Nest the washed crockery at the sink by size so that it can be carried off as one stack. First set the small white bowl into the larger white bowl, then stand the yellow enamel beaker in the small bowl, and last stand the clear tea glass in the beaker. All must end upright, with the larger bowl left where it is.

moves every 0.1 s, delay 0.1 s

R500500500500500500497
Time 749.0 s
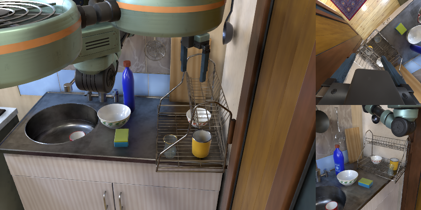C531 R528600460501600504441497581080e476562506

R496504504501499499500
R491510510502497497494e481501506
R485517518503495495500e468504510
R481524527505493494492e459509512
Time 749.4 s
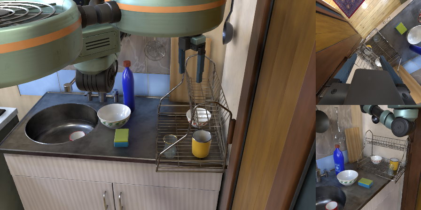C531 R525603463503600506438497579071e473563508

R482528534505491493500e454513511
R485530538505490493492e453519510
R488531539504490493500e457524507
R491532539504491493491e460527504
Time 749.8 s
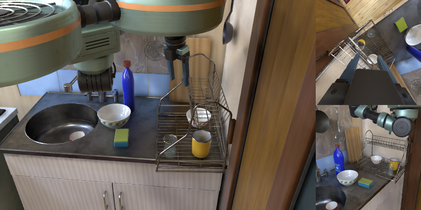C531 R518616478513598514428499569055e453569513

R494533539504491493500e463527501
R496533538504490492492
R499535537504490492500
R502537536504491492496
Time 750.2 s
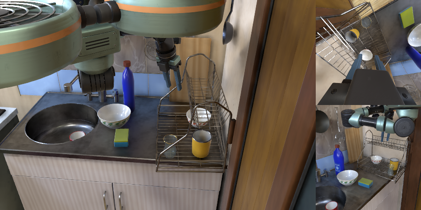C531 R515631495521595522419505558038e436581514

R505538533504492491500
R507539531504492491500
R508540530504492491500
R510541529504493491500
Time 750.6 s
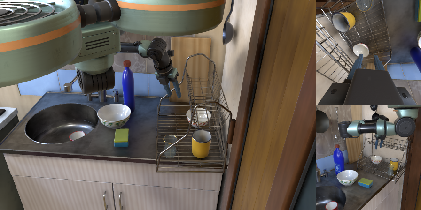C531 R518648510530590530413513548034e427595511

R513542527504493491500
R516542526503493492500
R519539525502494493500
R523535523502495493500
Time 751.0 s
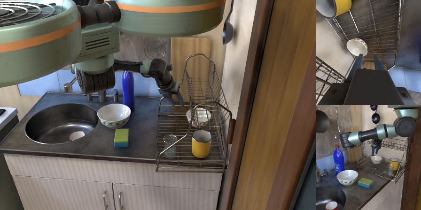C531 R524666522538585538411522539034e425609508

R521528518502496495500
R516518512501497497500
R510510507501498499500
R505504503
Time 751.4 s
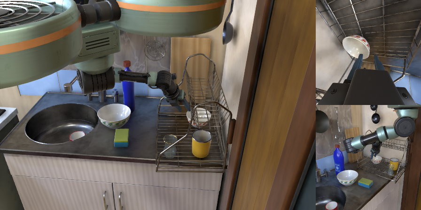C531 R532677529541581541410527535034e430618507

R502501502500499500500
hold
R500500500
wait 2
R502504502
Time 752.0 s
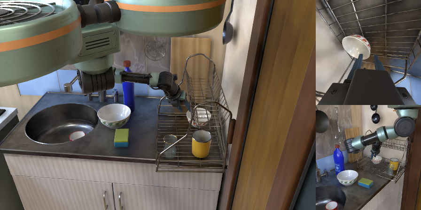C531 R533677529540581542410527534034e432619507

R506511506
R509517510
R510520512
R509518510
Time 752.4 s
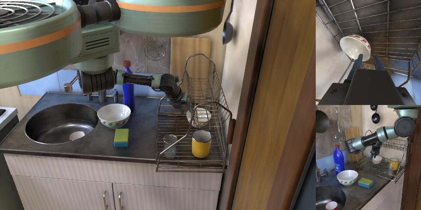C531 R535683533540581542410527534034e436622507

R506513507
R504507503
hold
R500500500500500499500
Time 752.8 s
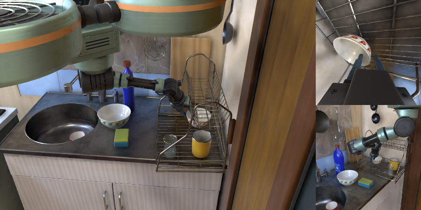C531 R538688535540581542410527534034e438623507

R499500500500500499466
hold
R500500500
hold
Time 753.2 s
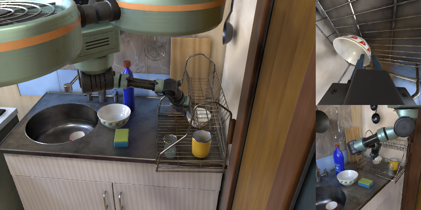C531 R538688535541581542410528534010e437623507

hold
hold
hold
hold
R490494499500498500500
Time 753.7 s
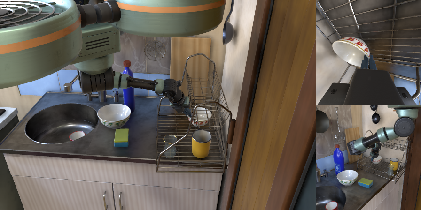C531 R538688535541581542410528534002e438623507

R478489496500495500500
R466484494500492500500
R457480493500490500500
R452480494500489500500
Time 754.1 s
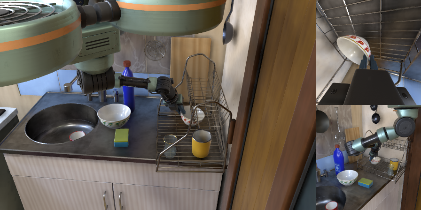C531 R524681533536581546407528524012e426621504

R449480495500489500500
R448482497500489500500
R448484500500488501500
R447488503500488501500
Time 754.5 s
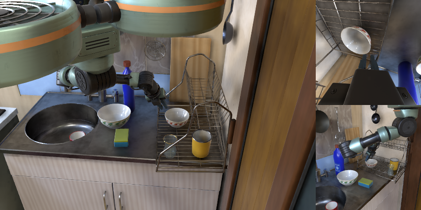C531 R501673532528581552404528508000e409617495

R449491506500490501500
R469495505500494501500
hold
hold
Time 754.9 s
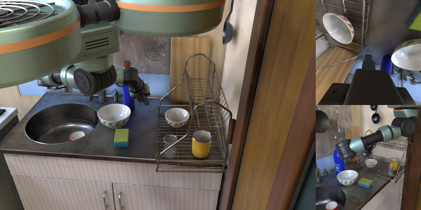C531 R487670533522581555404527499000e399613488

R507502500500505500510
R514504500499512500525
R522507500498519500500
R529509499498523500521
